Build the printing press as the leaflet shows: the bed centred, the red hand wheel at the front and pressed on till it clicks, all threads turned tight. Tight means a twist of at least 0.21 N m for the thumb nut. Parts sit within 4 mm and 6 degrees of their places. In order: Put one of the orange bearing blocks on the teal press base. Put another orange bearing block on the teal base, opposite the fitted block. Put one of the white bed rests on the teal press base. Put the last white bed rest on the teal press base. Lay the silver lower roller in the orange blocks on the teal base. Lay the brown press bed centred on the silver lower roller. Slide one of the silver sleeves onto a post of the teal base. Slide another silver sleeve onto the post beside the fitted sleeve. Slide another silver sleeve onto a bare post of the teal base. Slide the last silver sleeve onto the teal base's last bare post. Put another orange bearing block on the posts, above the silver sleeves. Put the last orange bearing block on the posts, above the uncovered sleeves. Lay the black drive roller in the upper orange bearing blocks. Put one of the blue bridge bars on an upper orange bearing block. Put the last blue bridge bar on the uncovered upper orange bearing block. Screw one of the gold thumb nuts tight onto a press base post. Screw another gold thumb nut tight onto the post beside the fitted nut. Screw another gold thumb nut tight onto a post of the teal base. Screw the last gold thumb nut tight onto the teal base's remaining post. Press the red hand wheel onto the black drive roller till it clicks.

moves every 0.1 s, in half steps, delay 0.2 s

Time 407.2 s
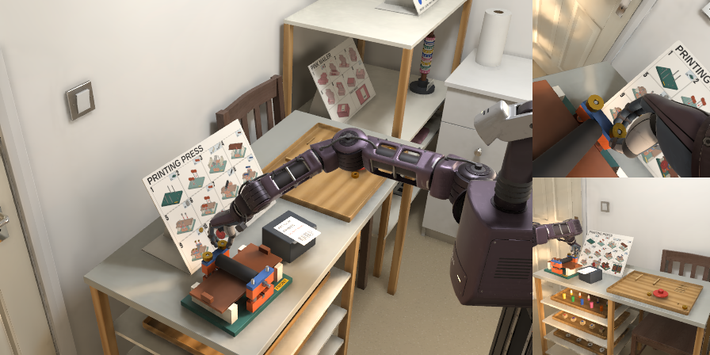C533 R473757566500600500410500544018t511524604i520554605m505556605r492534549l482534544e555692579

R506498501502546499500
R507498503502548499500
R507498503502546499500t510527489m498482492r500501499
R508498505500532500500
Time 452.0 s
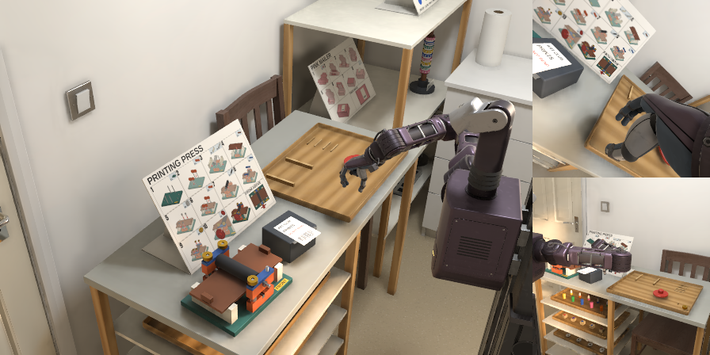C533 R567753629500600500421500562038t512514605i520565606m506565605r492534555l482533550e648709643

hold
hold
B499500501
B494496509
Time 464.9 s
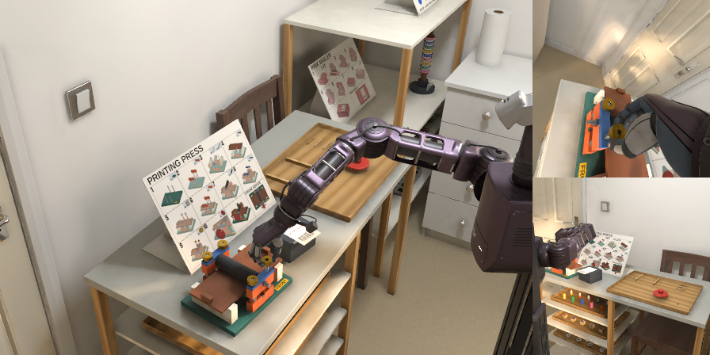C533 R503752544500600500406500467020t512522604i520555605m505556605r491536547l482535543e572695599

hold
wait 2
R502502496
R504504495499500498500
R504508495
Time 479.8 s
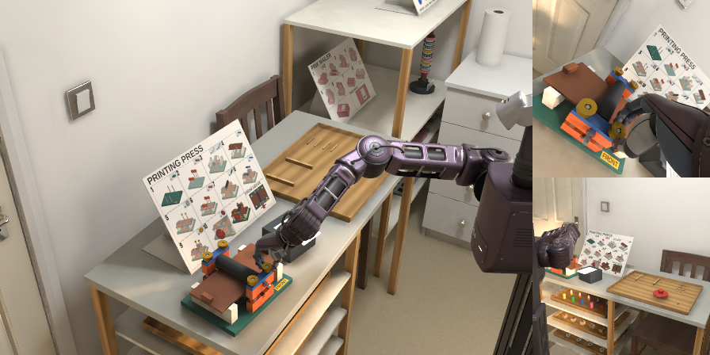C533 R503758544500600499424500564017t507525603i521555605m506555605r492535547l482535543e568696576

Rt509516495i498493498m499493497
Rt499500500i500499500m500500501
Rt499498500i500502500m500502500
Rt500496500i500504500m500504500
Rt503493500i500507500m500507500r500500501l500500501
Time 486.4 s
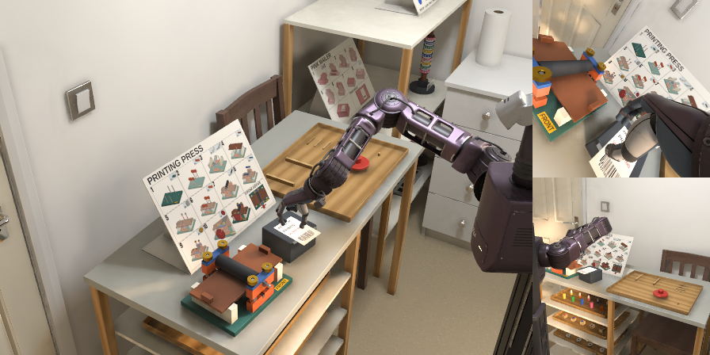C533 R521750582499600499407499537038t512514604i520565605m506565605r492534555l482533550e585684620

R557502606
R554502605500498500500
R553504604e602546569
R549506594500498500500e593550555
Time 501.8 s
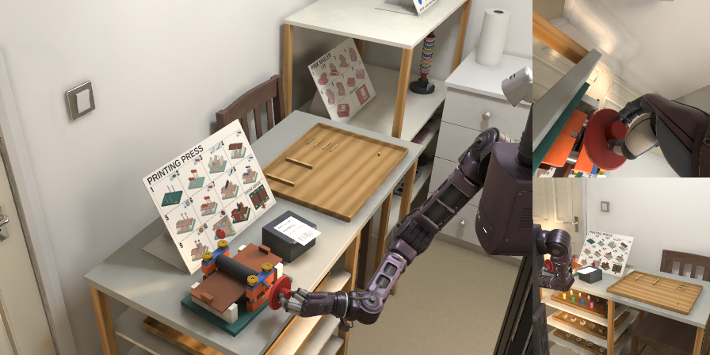C533 R515765525420500560442474423024t513520604i520557605m505557605r491536547l482535543e601755571

R501500502
hold
hold
R499500503504502502500
R496502505506502506500
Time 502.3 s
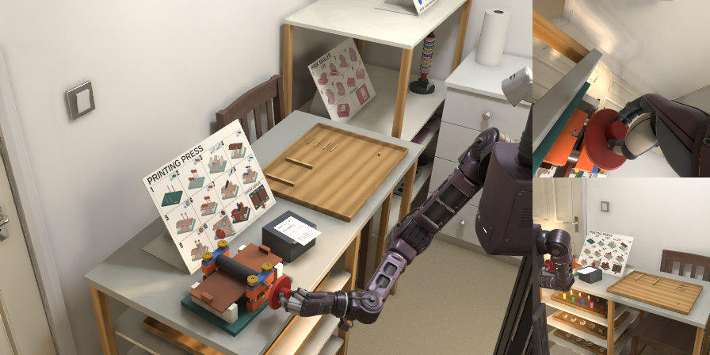C533 R515765526420500560442474423024t513520604i520557605m505557605r491536547l482535543e601755572

R494502506505502508500
R494500506504502507500
R494500506
R493498507
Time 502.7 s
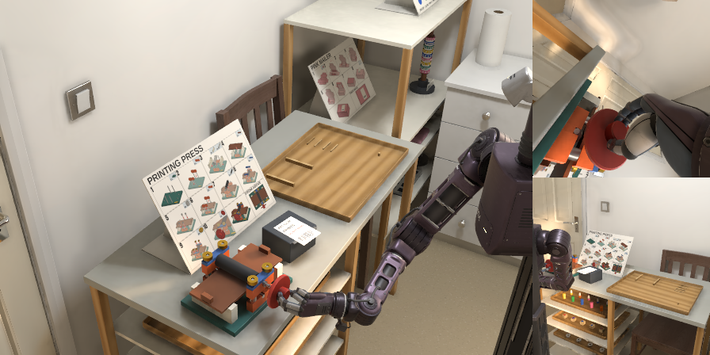C533 R514765527421496561442474423024t513520604i520557605m505557605r491536547l482535543e601755571

R493498507
R493498507
R495500503
hold
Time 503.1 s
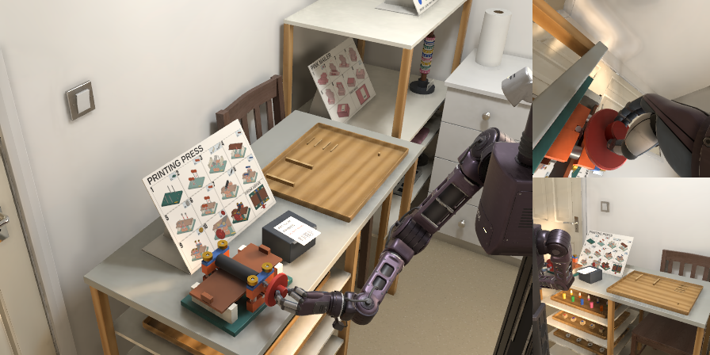C533 R512765528421495562442474423024t513520604i520557605m505557605r491536547l482535543e600754571

hold
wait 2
R497498502
R493498504
R487498510
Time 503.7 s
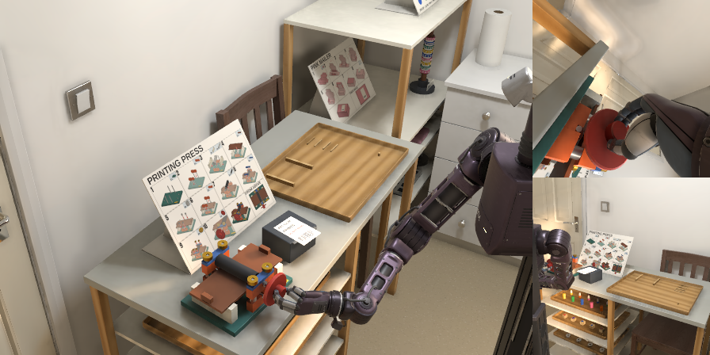C533 R512765528421494562442474423024t513520604i520557605m505557605r491536547l482535543e599754571

R482498513500502500500
R481498514
R482498513499502498500
R481500514
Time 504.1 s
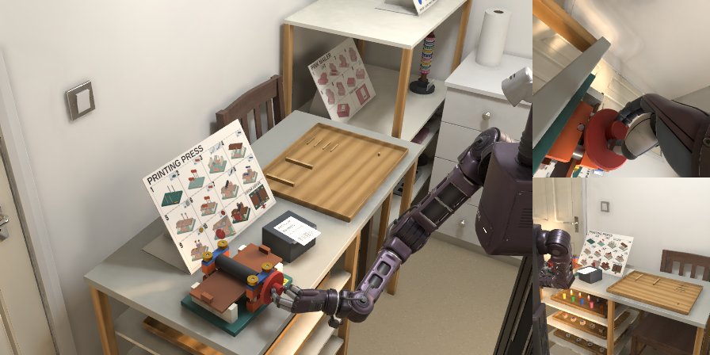C533 R510765530422495562441474423024t513520604i520557605m505557605r491536547l482535543e598753571

R482500516
hold
hold
R485500514
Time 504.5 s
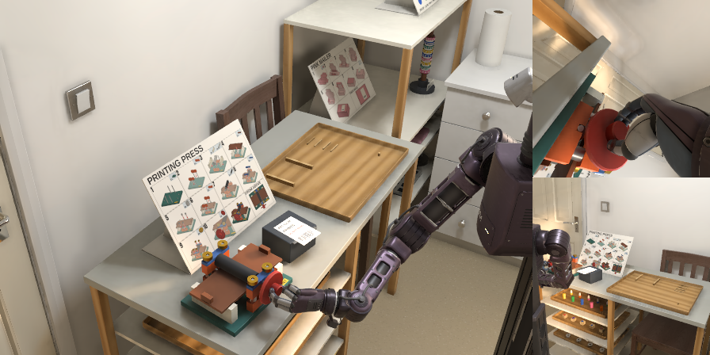C533 R509765530422495562441474423024t512520604i520556605m505557605r491536547l482535543e598752571

R489500512
R495500508
R500500504
R504500500
R508500497
R507500496
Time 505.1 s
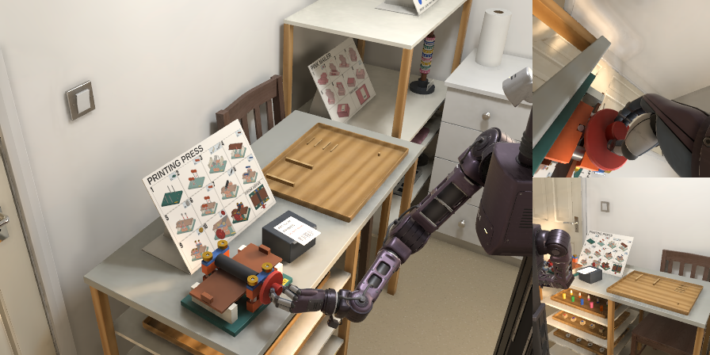C533 R509765530422496562441474424024t512520604i520557605m505557605r491536547l482535543e598753571

R508500495
Rm499485494
hold
hold
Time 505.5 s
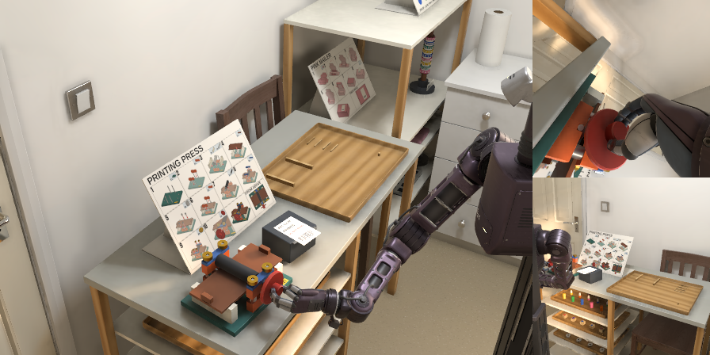C533 R510765529422495562441474424024t512520604i520557605m505557605r491536547l482535543e599753571

R500500500
R497500502t502522493i499489497m500489496
Rt501508499i500496500m500496499
R497500502t500499500i500501500m500501500
Rt500497500i500503500m500503500
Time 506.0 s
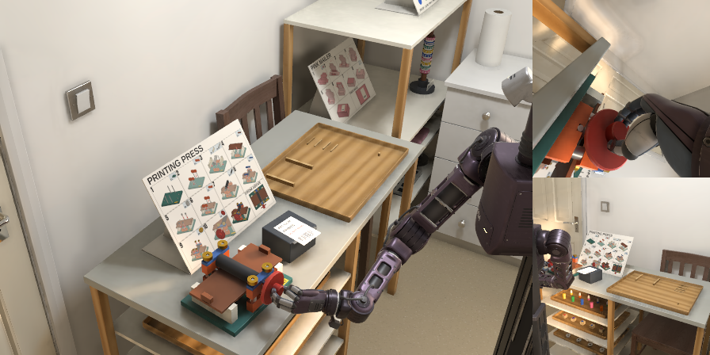C533 R510765529422495562441474424024t512520604i520557605m505557605r491536547l482535543e599753571

Rt500496500i500505500m500505500
Rt501490500i500512500m500511500r500500501l500498502
Rt501492500i500508500m500509500r500498505l500499502
R502498499t501496500m501505500r500499504l500499504
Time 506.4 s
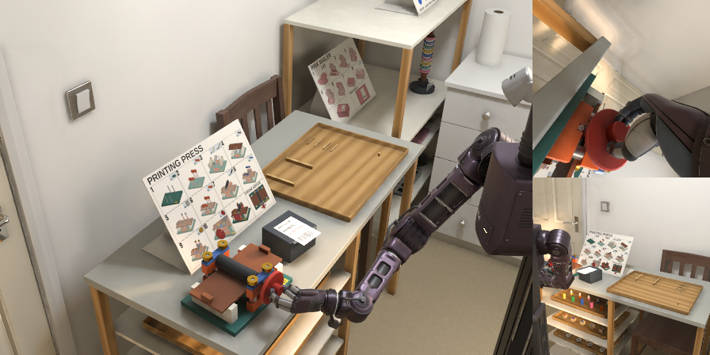C533 R510765530422496562441474424032t512516605i520561605m505561605r491536547l482535543e599753571

Rl500499502
Rt500501500r500500502l501498503
R503500498t500499500i500501500l501499503
R514500489t500499500m500501500r500500502l501499502
R528498478r500500502
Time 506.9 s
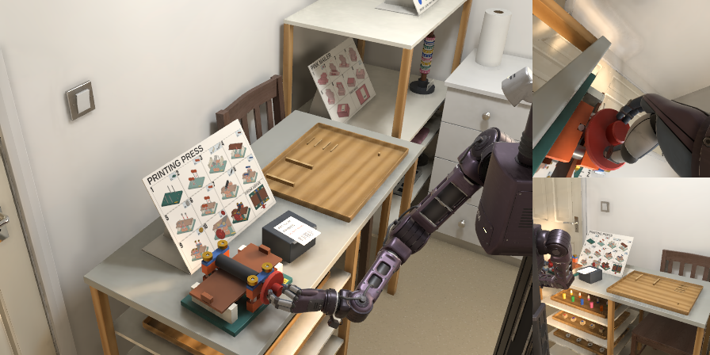C533 R510765530422495562440474424045t513510605i520568605m505568605r491534552l482533547e599753571

R552488458l500500501
R566474447r500500502e516510492
R553442457e507504500
R528414478
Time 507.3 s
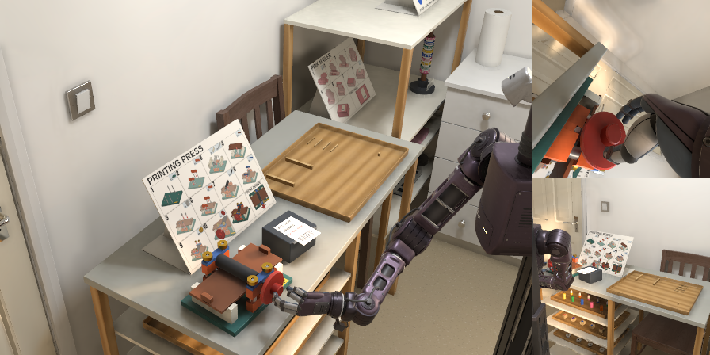C533 R516764525422496562440474424046t513510605i520569605m506569605r491534554l482532549e602755570

R508406495
R502418499
R500442500501500502500
R499464498
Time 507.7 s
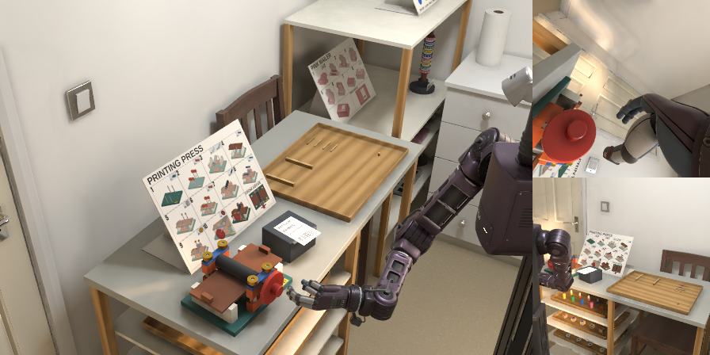C533 R522751521422496562440474424047t513510605i520569605m506569605r491534555l482532550e601755571

R500482500
hold
hold
hold
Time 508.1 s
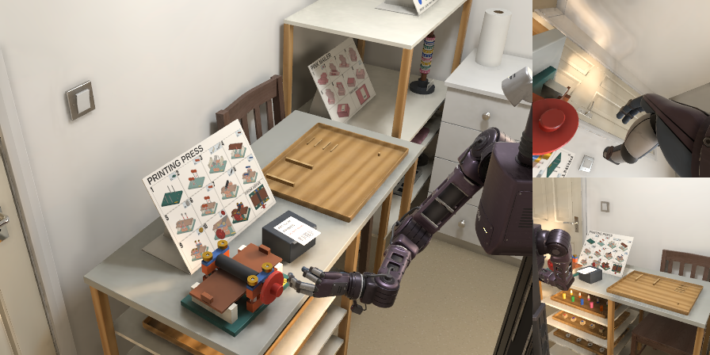C533 R522743521422495562441474424047t513510605i520569605m506569605r491534555l482532550e600754571

hold
hold
hold
hold
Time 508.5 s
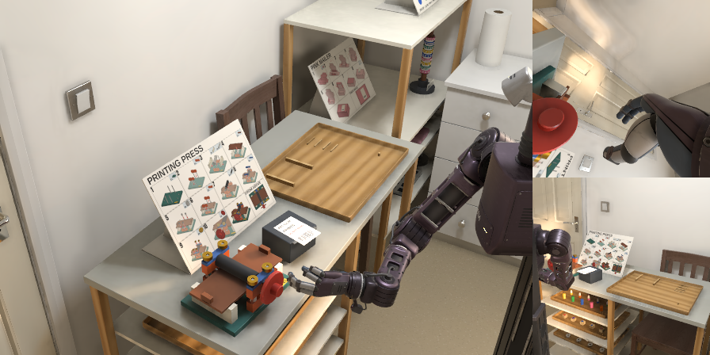C533 R522742521422495562441474424047t513510605i520569605m506569605r491534555l482532550e600754571

hold
hold
hold
hold
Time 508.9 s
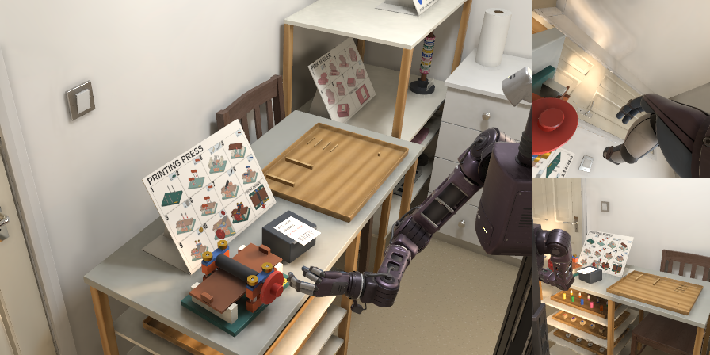C533 R522743521422495562441474424047t513510605i520569605m506569605r491534555l482532550e600754571

done
